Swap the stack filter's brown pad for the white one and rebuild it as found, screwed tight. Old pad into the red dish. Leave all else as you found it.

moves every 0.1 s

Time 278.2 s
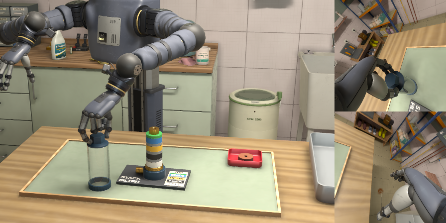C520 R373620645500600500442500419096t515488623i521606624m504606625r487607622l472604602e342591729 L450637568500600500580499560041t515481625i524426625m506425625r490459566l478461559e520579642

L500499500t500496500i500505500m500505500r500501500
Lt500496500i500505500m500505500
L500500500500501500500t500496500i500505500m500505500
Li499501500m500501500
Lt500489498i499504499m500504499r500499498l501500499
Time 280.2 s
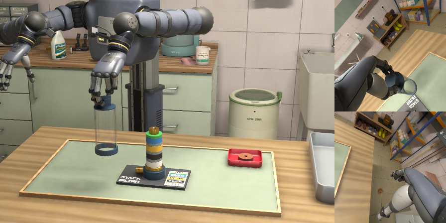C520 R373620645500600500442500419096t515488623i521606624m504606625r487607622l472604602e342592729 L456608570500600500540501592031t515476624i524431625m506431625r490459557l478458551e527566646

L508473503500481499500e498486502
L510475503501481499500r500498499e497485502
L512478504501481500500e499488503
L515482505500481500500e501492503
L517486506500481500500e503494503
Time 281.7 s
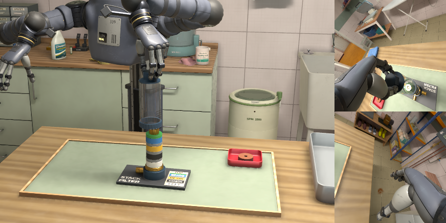C520 R373620645500600500442500419096t515488623i521606624m504606625r487607622l472604602e342592729 L489594580500600500441500581031t515476624i524431625m506431625r490457556l478458551e536561652

L509500503500494500500
L504500502
hold
L500500500500500499500
hold
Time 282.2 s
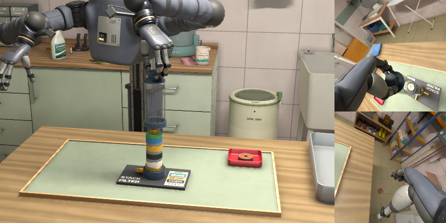C520 R373620645500600500442500419096t515488623i521606624m504606625r487607622l472604602e342592729 L491594581500600500437500578031t515476624i524431625m506431625r490457556l478458551e536561652

hold
L499505500
L499511499500499500500
L499515499500495500500
L500517499500491500500
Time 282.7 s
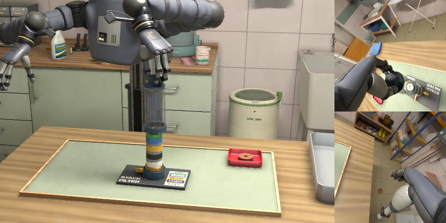C520 R373620645500600500442500419096t515488623i521606624m504606625r487607622l472604602e342592729 L491598581500600500435500576031t515476624i524431625m506431625r490457556l478458551e536562652

L500519500500486500500e491499495
L500520501500483500500e489498494
L499520501500482500500
L500521501500481500500
L500521501500481500500
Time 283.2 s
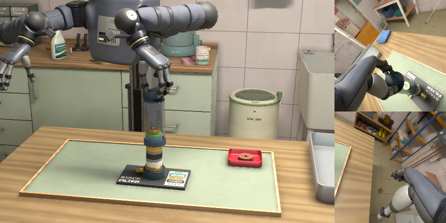C520 R373620645500600500442500419096t515488623i521606624m504606625r487607622l472604602e342591729 L491609581500600500415500553031t515476624i524431625m506431625r490457556l478458551e530563648

L500521501500481500500
L500520501500482500500
L500519502500482500500
L500517501500485500500
L500514501500489500500
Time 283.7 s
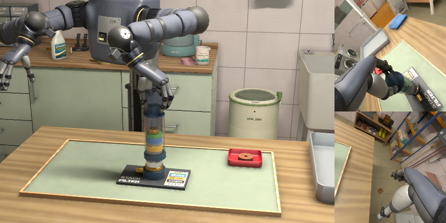C520 R373620645500600500442500419096t515488623i521606624m504606625r487607622l472604602e342591729 L491620581500600500402500522031t515476624i524431625m506431625r490457556l478458551e522566644

L501512501500493500500e493500497
L500510501500495500500e495501498
L500505500500489500500e490503496
L500502500500478500500e482503494
L500499500500465500500
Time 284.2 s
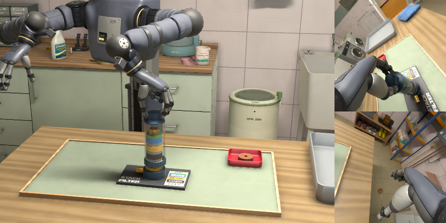C520 R373620645500600500442500419096t515488623i521606624m504606625r487607622l472604602e342591729 L491625581500600500400500499031t515476624i524431625m506431625r490457556l478458551e517567642

L499499500500457500500e464504491
L499500501500461500500e465501492
L500499501500471500500e471496495
L501501501500485500500
L500502500
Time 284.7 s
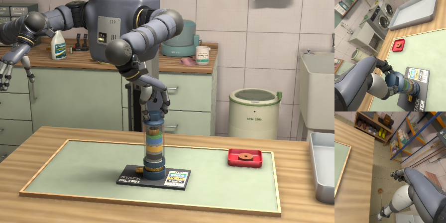C520 R373620645500600500442500419096t515488623i521606624m504606625r487607622l472604602e342592729 L491625581500600500417500444031t515476624i524431625m506431625r490457556l478458551e502568639

L501505500
L501505500500500500500
hold
L500501501
hold
hold
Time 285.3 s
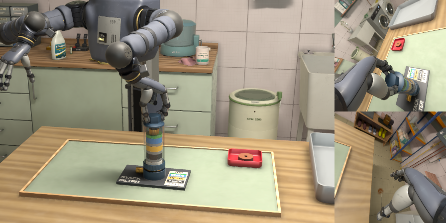C520 R373620645500600500442500419096t515488623i521606624m504606625r487607622l472604602e342592729 L491627581500600500417500444031t515477624i524431625m506431625r490457556l478458551e502569639

L500501501500511500500
L500501501500525500500
L500501501500539500500e529485507
L500501501500549500500t500478494i498512497m500510497
L500501501500554500500
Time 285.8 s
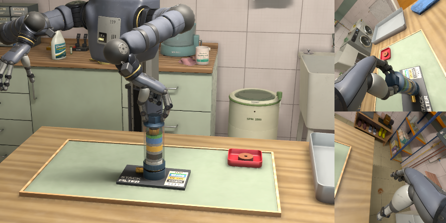C520 R373620645500600500442500418096t515488623i521606624m504606625r487607622l472604602e342592729 L491627581500600500400500492031t516477624i524431625m506431625r490457556l478458551e514564642

L500501501501555500500
L500501501501555500500
L501501501500555500500e550519521
L501501502500555500500
L501501502500555500500
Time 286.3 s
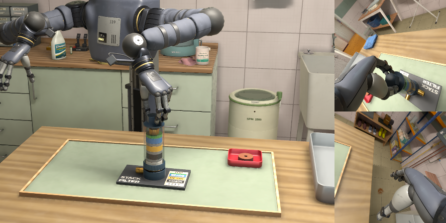C520 R373620645500600500442500419096t515488623i521606624m504606625r487607622l472604602e342592729 L491627581500600501440499580031t516476624i523431625m506431625r490457556l478458551e538569652

L501501502500555500500
L502501502500555500500
L502501501499550500500t499479494
L502501501499545501500
L502501501500543501500
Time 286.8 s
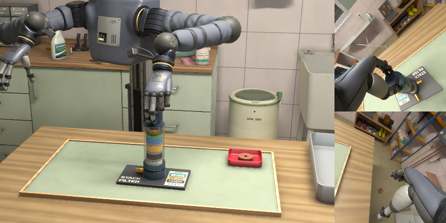C520 R373620645500600500442500419096t515488623i521606624m504606625r487607622l472604602e342592729 L490627581501600500530500596031t516476624i523431625m506431625r490457556l478458551e553577663

L502501500500542500500
L503501500500541500500
L503501500500541500500e490493492
L503501500500541500500
L503501499500543500500e479498480
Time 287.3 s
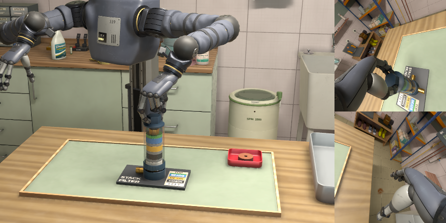C520 R373620645500600500442500419096t515488623i521606624m504606625r487607622l472604602e342592729 L491627581501600500587499549031t515476624i523431625m506431625r490457556l478458551e550575660

L503501499501548500500
L502501499501552500500
L502501499500552501500
L502501499500549500500
L502501499500541500500
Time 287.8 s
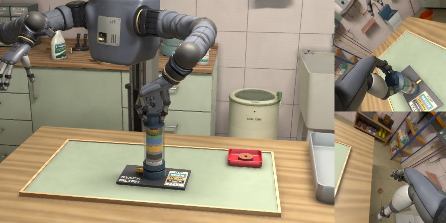C520 R373620645500600500442500419096t515488623i521606624m504606625r487607622l472604602e342592729 L491627581500600499592500461031t515476624i523430625m506430625r490457556l478458551e527576645

L501501499501532499500
L501501499501520499500
hold
L501501500500502500500
hold
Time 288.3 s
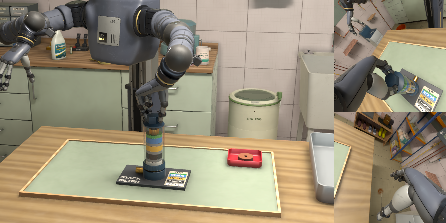C520 R373620645500600500442500418096t515488623i521606624m504606625r487607622l472604602e342592729 L491627582500600500576500435031t515476624i523430625m506430625r490457556l478458551e509578639

hold
L500500499t500483496i499511498m500510497
L500500499500499500500t500493499i500504499m500504499
Lt500501500i500499500m500499500
Lt500502500i500498500m500498500
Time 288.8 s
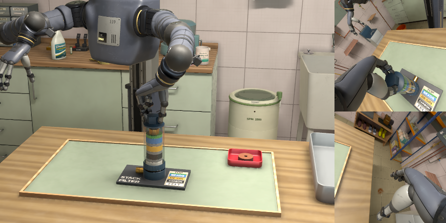C520 R373620645500600500442500419096t515488623i521606624m504606625r487607622l472604602e342592729 L491627581500600500576500435033t515477624i524430626m507429626r490457556l478458551e510578639

Lt500503500i500497500m500497500
L500500499500498500500t500504500i500496500m500497500
L500500500500488499500t500506500i500494500m500494500r500502504l500501503
L500499500500476499500r500501504e547491515
L502499501500463500500r500502507l501502506
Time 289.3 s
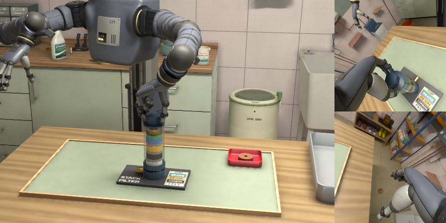C520 R373620645500600500442500418096t515488623i521606624m504606625r487607622l472604602e342591729 L491627581501600500586499449046t515483624i524423626m507422626r490458559l478459553e519576642

L502499502499454501500l500501504
L500499502499449501500r500500504l500500503
L499499501499447501500m500501500r500500502l500500502
L499499500499449501500r500500502
L499499501499454501500
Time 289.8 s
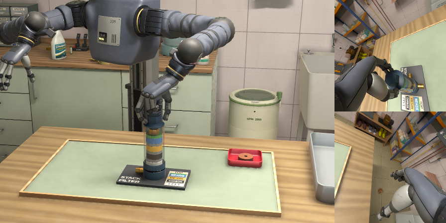C520 R373620645500600500442500419096t515488623i521606624m504606625r487607622l472604602e342591729 L491627581501600500593499536047t515484624i524422626m507422626r490459564l478460558e548577658

L499499501499458501500r500500502l501500501
L499500500500459501500
L499500500500459501500
L499499500500459500500l500500501
L500499500500457500500
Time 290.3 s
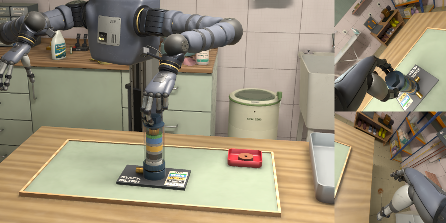C520 R373620645500600500442500419096t515488623i521606624m504606625r487607622l472604602e342591729 L491627581500600501542499591047t515484624i524422626m507422626r490459566l479461559e554578664

Re500500499 L500500500500455500500e490492490
L500500499500452500500
L500498498499447499500
L499501500500444499500
L499500500500443499500e458485471
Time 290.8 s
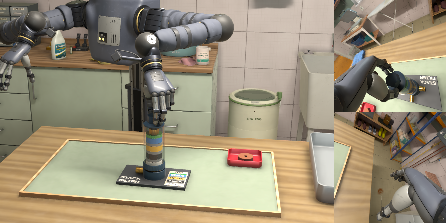C520 R373620645500600500442500419096t515488623i521606624m504606625r487607622l472604602e342591729 L491627581500600500454500589047t515484624i524422626m507422626r490459566l479461560e543573655

L500500500501443500500
L500499500501443500500
L500500501501444499500e451495478
L500500500501444499500
L499500500500451500500
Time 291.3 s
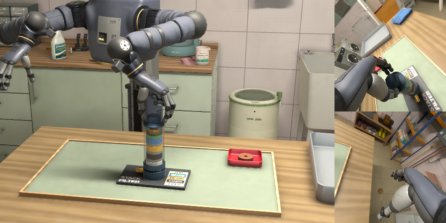C520 R373620645500600500442500419096t515488623i521606624m504606625r487607622l472604602e342592729 L491627581500600500400500505047t515484624i524422626m507422626r490459566l479461560e519570642

L499501501500463500500t500498500i500502500m500502500e468500491
L500500501500478500500t500495500i500506500m500506500
L501498501500490500500
L501500501t500496500i500506500m500506500
Lt500496500i500506500m500506500
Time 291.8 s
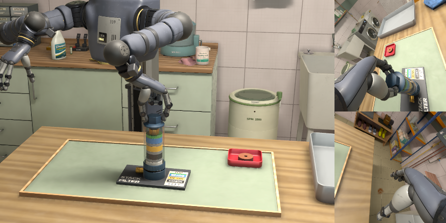C520 R373620645500600500442500418096t515488623i521606624m504606625r487607622l472604602e342592729 L491627581500600500406500467037t515480624i524428626m507429626r490459566l479461560e509570640

Lt500499500i500506500m500506500
L500500500500502500500t500501500i500506500m500501500
L500500500500510500500t501494499i499503499m500504498r500500499l500500499
L499500500500521500500t501485497i499506498m499507497r500500497l500500498
L499500500500535500500t502477494i499510497m499510496l501500497e527493508
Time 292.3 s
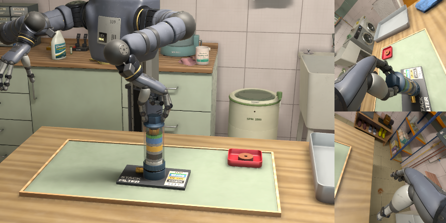C520 R373620645500600500442500418096t515488623i521606624m504606625r487607622l472604602e342592729 L491627581500600500402500482032t515479624i523431626m506432625r490459565l478461559e513569641

L500500500500548500500i499511497r500500497
L500500500500554500500t501478494i499512496m500511496r500500497l501499498
L500500500500556500500i499512497l500500498e547502521
L500500501500556500500r500500497l500500498
L500500501500556500500r500500497l500500498
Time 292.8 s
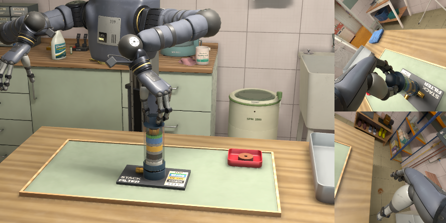C520 R373620645500600500442500418096t515488623i521606624m504606625r487607622l472604602e342591729 L491627581500600500430500571031t515477624i524432625m507432625r490459561l479460555e536569650

L500500501501556500500
L500500501501555500500r500499497l500499498
L500500502500552501500
L501500502500548501500
L501500501500545501500t500480495r499499498l500499498
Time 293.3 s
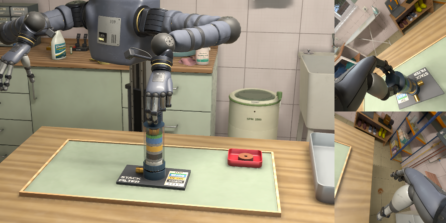C520 R373620645500600500442500419096t515488623i521606624m504606625r487607622l472604602e342591729 L491627581501600500520500598031t515477624i524431626m507431625r490459557l479459553e553577663

L501500501501542500500
L501500501501540500500
L502500501501540500500
L502500501501541501500e488493489
L502500501501542501500
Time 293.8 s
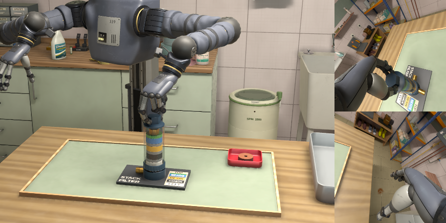C520 R373620645500600500442500419096t515488623i521606624m504606625r487607622l472604602e342591729 L491627581501600499582500557031t515477624i524431626m507431625r490458556l478458551e551576661

L502500501501545500500
L502500501501549500500
L502500500502551500500
L502500500502551500500
L502500500501547500500
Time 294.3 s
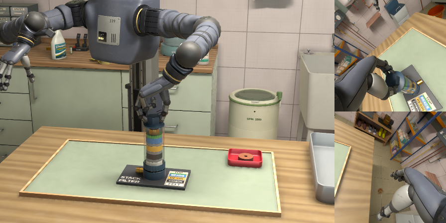C520 R373620645500600500442500419096t515488623i521606624m504606625r487607622l472604602e342591729 L491627581500600499596500471031t515476624i524431626m507431626r490458556l478458551e530575646

L502500500501539500500
L502500500501527499500
L502500500501514499500i498514496m499513496r500499500
hold
hold
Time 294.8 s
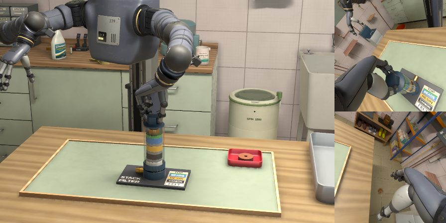C520 R373620645500600500442500418096t515488623i521606624m504606625r487607622l472604602e342591729 L491627581500600499575500434031t515476624i524431626m506431626r490457556l478458551e509577639

L501500500500500500500
hold
hold
hold
Lt501481495i498513497m500512496
L501500500501498500500t500491498i499506498m500506498
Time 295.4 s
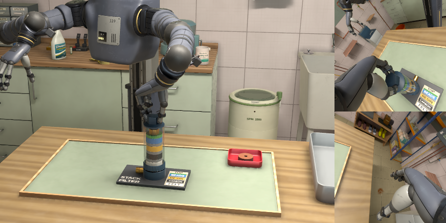C520 R373620645500600500442500419096t515488623i521606624m504606625r487607622l472604602e342591729 L491627581500600499575499434031t515476624i524431626m507431626r490457556l478458551e510577639

Lt500501500i500499500m499500500
Lt500502500i500498500m500498500
L501500500t500503500i500498500m500498500
Lt500504500i500497500m500497500
L500500500501498499500t500507500i500493499m500493499r500501502l500501502
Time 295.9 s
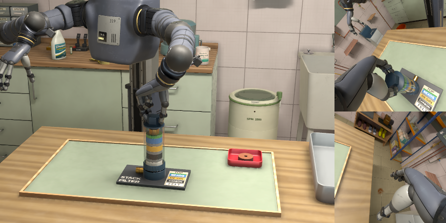C520 R373620645500600500442500418096t515488623i521606624m504606625r487607622l472604602e342591729 L491627581500600500576500435039t514480624i524426626m506426626r490457556l478458551e510577639

L500500500501488500500t500505500m500493499r500501504l500501503
L500500500500476500500i500496500m500496500l501503504
L501499501499463500500r500501506l501501505
L501498502500453500500i500501500m500501500
L500498502500448501500r500501505l500500503e560497535
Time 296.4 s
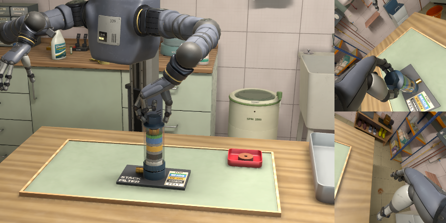C520 R373620645500600500442500418096t515488623i521606624m504606625r487607622l472604602e342591729 L492628581502600500599498490048t514485624i524422625m506421625r490459563l479460557e533576648

L499499501499447501500
L498499501499449501500l500500502
L499499500499454501500
L499499500499458501500
L500500500500459501500
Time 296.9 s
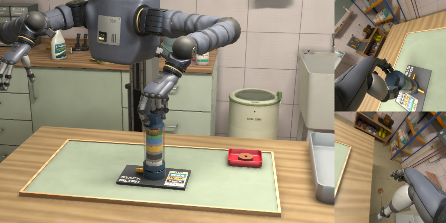C520 R373620645500600500442500419096t515488623i521606624m504606625r487607622l472604602e342591729 L491628581501600500573499569048t514485624i524422625m506422625r490460566l478461559e552577662

L499499500500459501500
L499499500500459500500
L500500500500457500500
L500500500499455500500
L500500500499452500500e482491484
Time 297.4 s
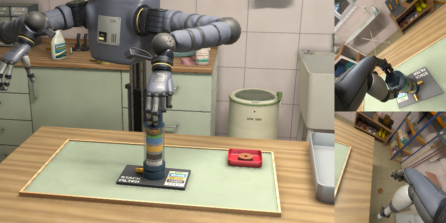C520 R373620645500600500442500419096t515488623i521606624m504606625r487607622l472604602e342591729 L491627581500600500502500600048t514485624i524422625m506422625r490460566l478461559e552577662

L500500499500447500500
L500499499500444500500
L499501500501443499500
L499500500501443499500e453490471
L500500500501443499500
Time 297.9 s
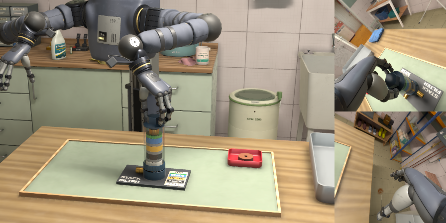C520 R373620645500600500442500419096t515488623i521606624m504606625r487607622l472604602e342591729 L491628581499600499416500554048t514485624i524422625m506422625r490460566l478461559e534572649

L500499500500443499500
L500500501501444499500e452502481
L500501501501452500500e458497486
L499500501500463500500t501498500i500501500m500502500e466491491
L500499500500477500500t501495500i500505500m500505500
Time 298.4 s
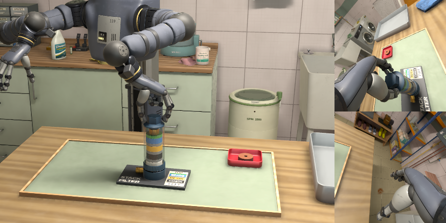C520 R373620645500600500442500419096t515488623i521606624m504606625r487607622l472604602e342591729 L491628581500600500404500472046t515484624i524423625m506423625r490460566l478461559e512571640

L500498500500490500500m500505500
Lt500496500i500505500m500505500
Lt500496500i500504500m500505500
Li500504500m500505500
L500500500500502500500t500497500i500504500m500505500
